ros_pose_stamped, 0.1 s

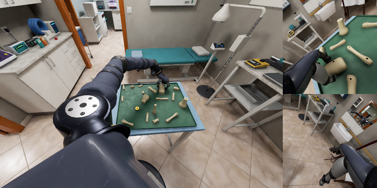R 383 -492 285, 0 0 -100, 99 -17 0, 96, tips 15 -12 123, 21 106 124, 4 106 125, -13 107 122, -28 104 102. L 611 400 27, -10 -8 -99, -64 77 0, 42, tips 15 -18 124, 24 -75 125, 7 -74 125, -10 -40 60, -20 -38 56. Base. Head 51 48. Camera 100 61 591, 43 52 -74, 77 -63 0
right_pose: {position: {x: 0.3833, y: -0.4920, z: 0.2845}, orientation: {x: -0.765, y: -0.644, z: -0.002, w: 0.000}}
right_gripper: {position: 0.0960}
right_thumb: {thumb_x: 0.0149, thumb_y: -0.0121, thumb_z: 0.1231}
right_index: {index_x: 0.0211, index_y: 0.1057, index_z: 0.1242}
right_middle: {middle_x: 0.0039, middle_y: 0.1063, middle_z: 0.1253}
right_ring: {ring_x: -0.0125, ring_y: 0.1067, ring_z: 0.1216}
right_little: {little_x: -0.0282, little_y: 0.1044, little_z: 0.1022}
left_pose: {position: {x: 0.6106, y: 0.4004, z: 0.0271}, orientation: {x: 0.341, y: -0.938, z: 0.019, w: 0.059}}
left_gripper: {position: 0.0418}
left_thumb: {thumb_x: 0.0152, thumb_y: -0.0175, thumb_z: 0.1242}
left_index: {index_x: 0.0237, index_y: -0.0747, index_z: 0.1254}
left_middle: {middle_x: 0.0066, middle_y: -0.0739, middle_z: 0.1251}
left_ring: {ring_x: -0.0098, ring_y: -0.0400, ring_z: 0.0600}
left_little: {little_x: -0.0202, little_y: -0.0378, little_z: 0.0564}
base: {forward: 0.0000, left: 0.0000, turn_left: 0.000}
head: {pan: 0.884, tilt: 0.831}

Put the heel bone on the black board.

right_pose: {position: {x: 0.3833, y: -0.4921, z: 0.2845}, orientation: {x: -0.764, y: -0.645, z: -0.002, w: 0.001}}
right_thumb: {thumb_x: 0.0149, thumb_y: -0.0120, thumb_z: 0.1231}
left_pose: {position: {x: 0.6107, y: 0.4004, z: 0.0330}, orientation: {x: 0.341, y: -0.938, z: 0.019, w: 0.059}}
left_gripper: {position: 0.0274}
left_thumb: {thumb_x: 0.0163, thumb_y: -0.0360, thumb_z: 0.1205}
left_index: {index_x: 0.0228, index_y: -0.0652, index_z: 0.1236}
left_middle: {middle_x: 0.0064, middle_y: -0.0654, middle_z: 0.1225}
left_ring: {ring_x: -0.0100, ring_y: -0.0402, ring_z: 0.0593}
left_little: {little_x: -0.0195, little_y: -0.0377, little_z: 0.0567}
head: {pan: 0.882, tilt: 0.831}
